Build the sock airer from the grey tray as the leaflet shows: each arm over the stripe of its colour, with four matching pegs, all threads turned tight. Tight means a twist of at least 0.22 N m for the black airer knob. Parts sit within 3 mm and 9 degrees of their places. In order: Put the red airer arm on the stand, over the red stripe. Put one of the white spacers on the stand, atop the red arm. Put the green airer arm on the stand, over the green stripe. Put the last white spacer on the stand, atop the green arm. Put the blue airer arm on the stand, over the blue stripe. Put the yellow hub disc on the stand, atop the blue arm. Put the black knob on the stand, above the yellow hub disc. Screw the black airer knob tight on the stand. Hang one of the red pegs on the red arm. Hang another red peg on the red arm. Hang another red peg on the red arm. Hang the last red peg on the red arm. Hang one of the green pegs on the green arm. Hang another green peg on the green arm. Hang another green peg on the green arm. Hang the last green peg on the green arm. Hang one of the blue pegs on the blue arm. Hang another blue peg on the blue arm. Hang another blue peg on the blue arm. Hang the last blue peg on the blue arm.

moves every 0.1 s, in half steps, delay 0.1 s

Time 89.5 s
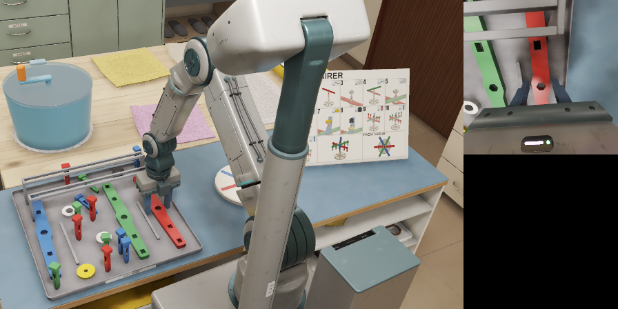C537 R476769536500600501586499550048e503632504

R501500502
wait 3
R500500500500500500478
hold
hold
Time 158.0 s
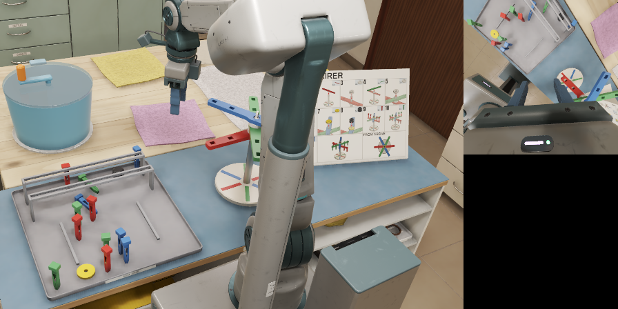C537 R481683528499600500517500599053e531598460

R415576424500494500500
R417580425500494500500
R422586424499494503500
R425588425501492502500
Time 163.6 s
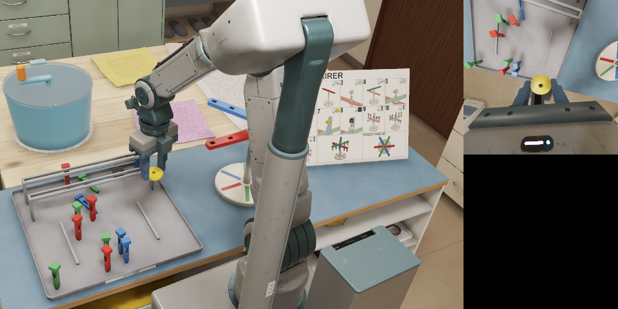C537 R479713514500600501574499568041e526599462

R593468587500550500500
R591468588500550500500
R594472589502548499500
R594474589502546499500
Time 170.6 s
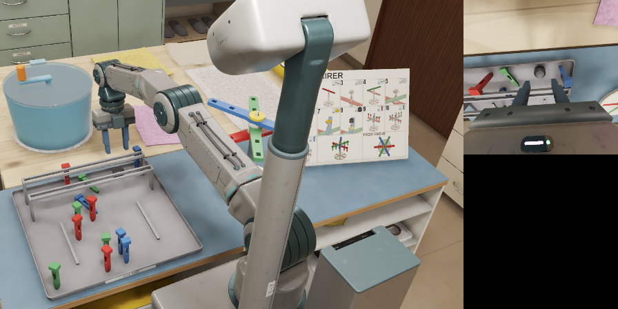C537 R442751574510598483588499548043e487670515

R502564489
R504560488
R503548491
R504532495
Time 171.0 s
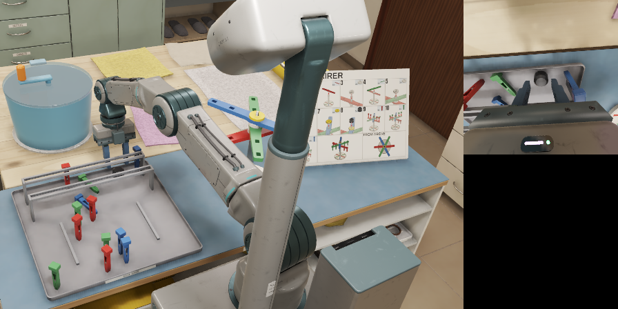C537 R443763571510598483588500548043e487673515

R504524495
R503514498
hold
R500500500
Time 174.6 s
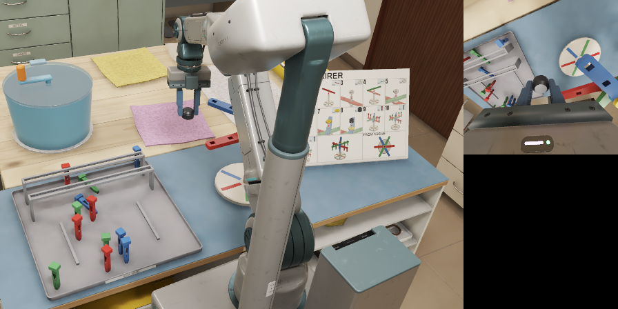C537 R498709572504598482598500520033e521621502

R622454492497520499500
R623460494497518499500
R617470495500514500500
R605482496500512500500
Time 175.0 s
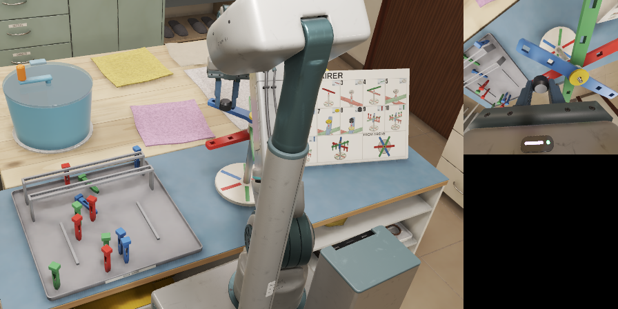C537 R523700571501598481600500506033e532615498

R582494497
R559502499
R532504501
R512502500
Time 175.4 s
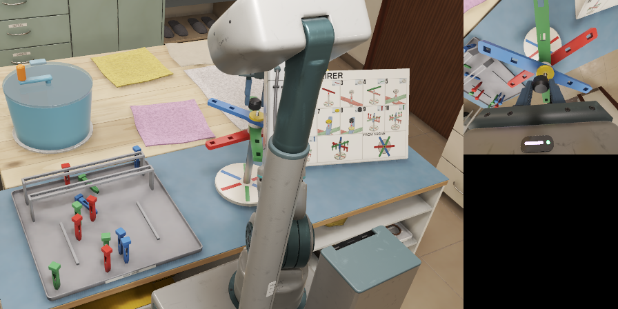C537 R539699570500598480600500502033e537615497

hold
R500500500
hold
R500500500500502500500
hold
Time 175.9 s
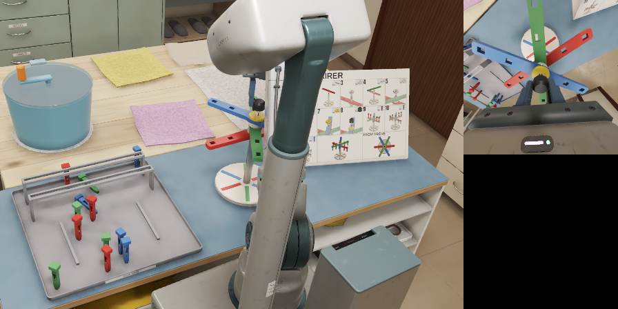C537 R540699570500598480600500502033e537615498

hold
hold
R500508500502500499500
R498514501
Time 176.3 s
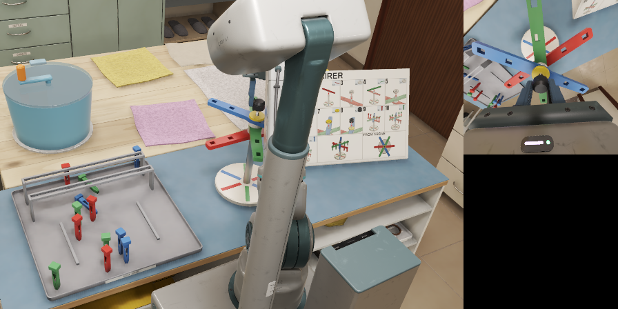C537 R540699570500598481600500501033e537614497

R498516501502500499500
R500516500
R500516500
R500514500
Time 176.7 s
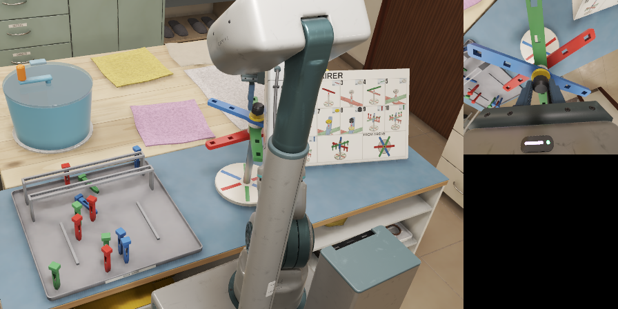C537 R540703570501598481600499501033e536615498

hold
hold
R500504500500500500513
hold
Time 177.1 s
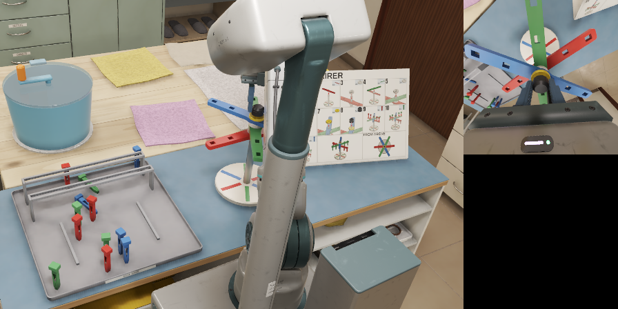C537 R540703570501598481600499501035e536615498

hold
hold
hold
hold
R500500500502486499500
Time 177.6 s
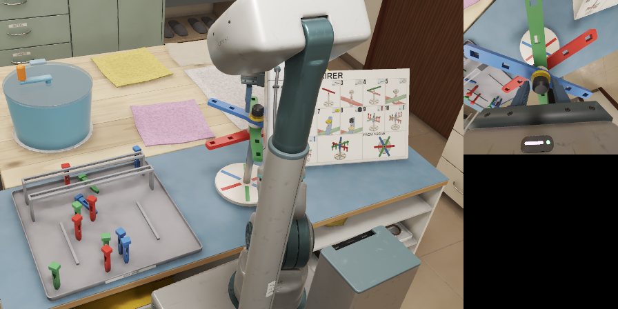C537 R540704570501598481600499501046e536615498

R500500500503470501500
R501498502503454501500
R504498502504442499500
R503500501506432501500
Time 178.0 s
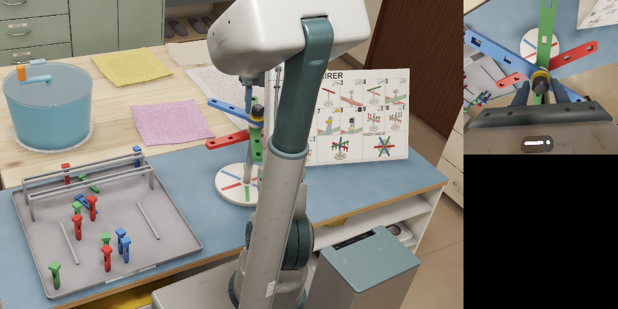C537 R540704571506599485595499530046e537614497

R502500499504428502500
R502500499504428502500e516488485
R500500500504428502500
R500498500503428505500
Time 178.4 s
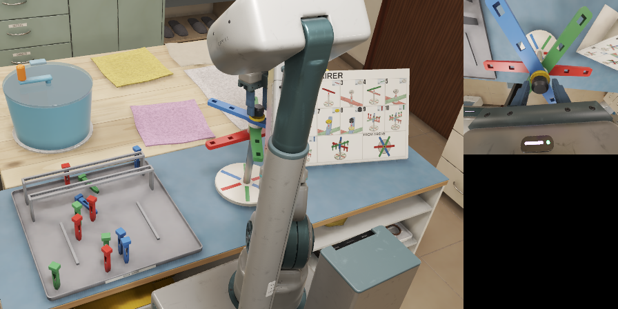C537 R540704571510599491572499569046e538612495

R499498498503426505500
R500498500502426503500
R498500501501428504500
R498500501501428504500
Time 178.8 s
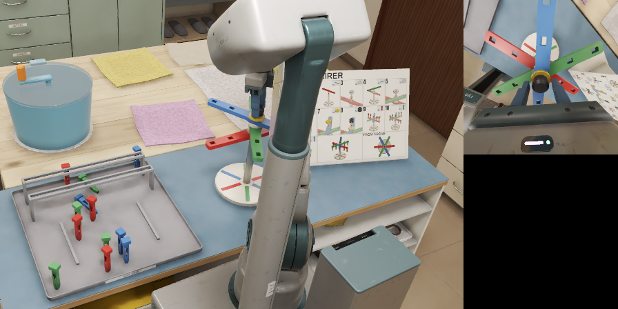C537 R540704571510599498522499598046e542610491

R500500500501428504500
R499498498501428504500
R497500499499428506500
R498500501499428506500
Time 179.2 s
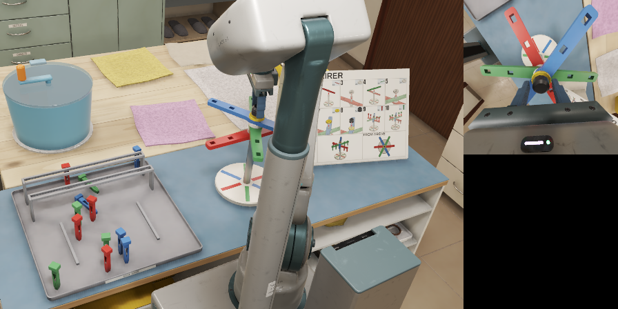C537 R539704571507600503471499596046e546609489

R500500500496428505500
R499500498496428505500
R499500498496428505500
R499500498498432504500
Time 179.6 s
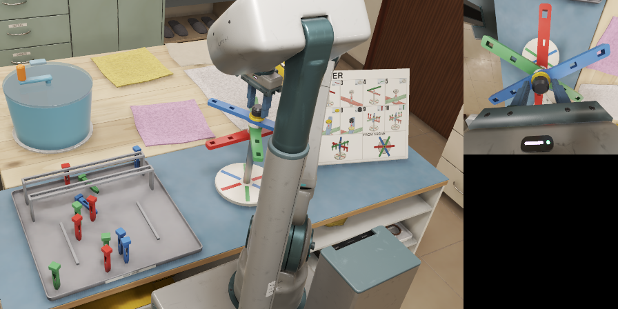C537 R539704570502600502427500569046e551609489

R499500498497436502500
R497500499497450502500
R500500500498466501500
R502500499500482500500
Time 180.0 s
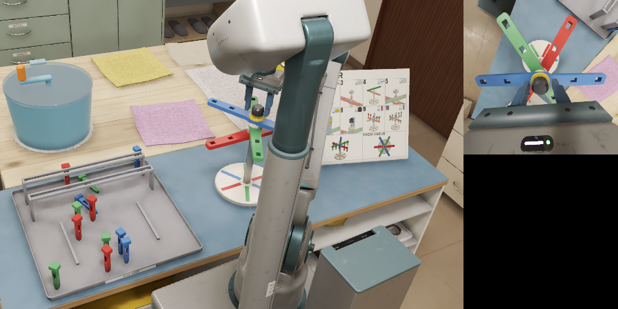C537 R539704570500600501408500538046e554610490

hold
hold
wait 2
R500500500498500501500
R501500502497500499460
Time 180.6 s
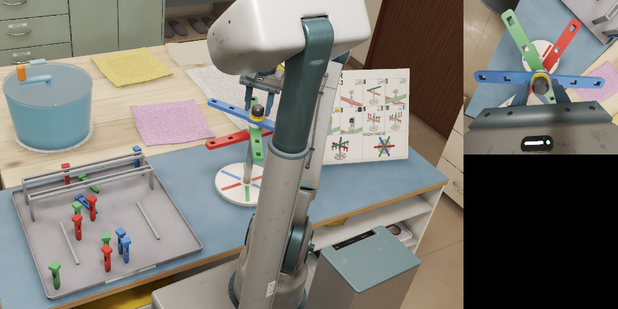C537 R539704570500600501406500535046e554610490

R501500502497502499460
R500500500500502500466
R500500500500500500500
hold
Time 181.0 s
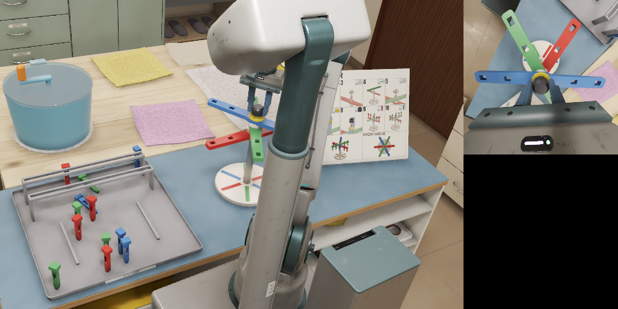C537 R539704570500600500407500536033e554610490

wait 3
R500502500
R500504500
hold
hold
R498506501500526500504
R498506501500554500500
R498506501500582500500
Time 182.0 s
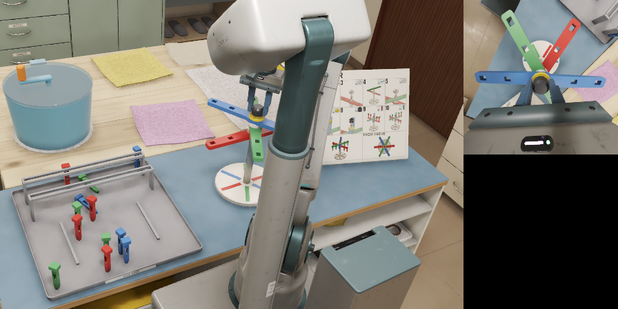C537 R539704570500600500411500546033e553610490

R500506500500602500500
R500506500499612498500
R500506500499616498500
R499506498499616498500
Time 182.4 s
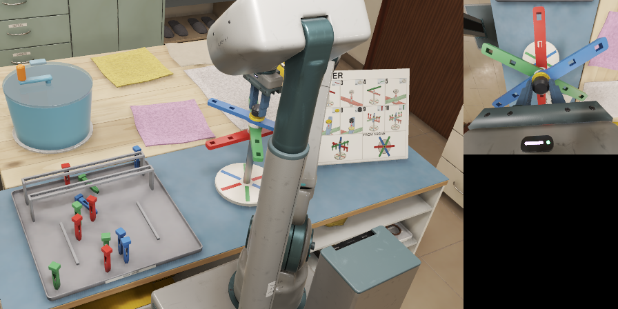C537 R539704570500600500463500593033e548609490

R499506498499616498500
R499506498499616498500
R499506498498616501500
R499506496498614501500
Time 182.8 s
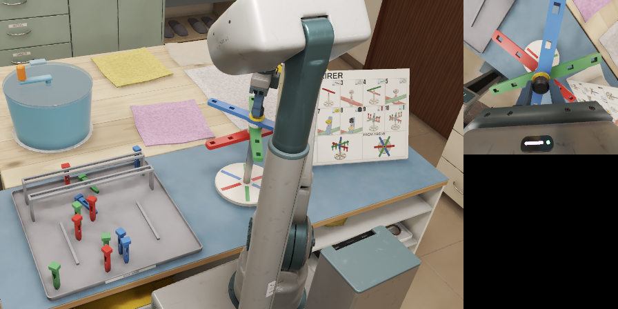C537 R539704571500600500542500591033e543609490

R499506496497614499500
R498506497497616499500
R498506497497616499500
R497506495497616499500
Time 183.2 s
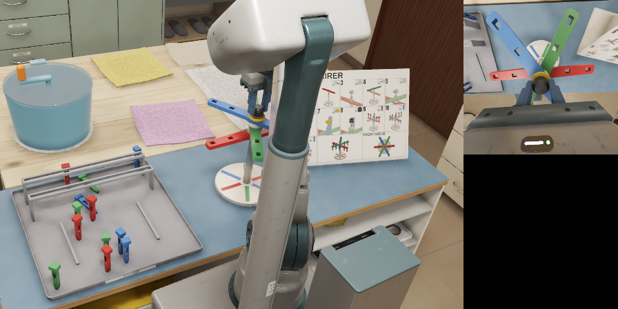C537 R539704571500600501595500532033e538609490

R497506495497616499500
R497506495497616499500
R497506495497614499500
R495506496497614499500
